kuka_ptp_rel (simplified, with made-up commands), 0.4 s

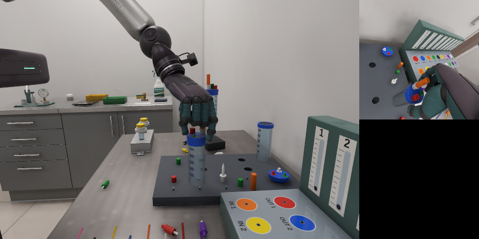R joints -63 65 -49 105 37 11 41, 542 122 149, 1 -1 -100, 82 -57 2, 37, tips 15 11 125, 15 82 125, 7 44 74, -10 40 66, -21 39 59. Torso joints 882. Base. Camera 594 -337 290, -19 95 -23, 98 19 -3

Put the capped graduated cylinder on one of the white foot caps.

PTP_REL {A1 0.13, A2 -0.01, A3 0.15, A4 0.08, A5 -0.04, A6 -0.20, A7 -0.03}
GRIP(37.2)
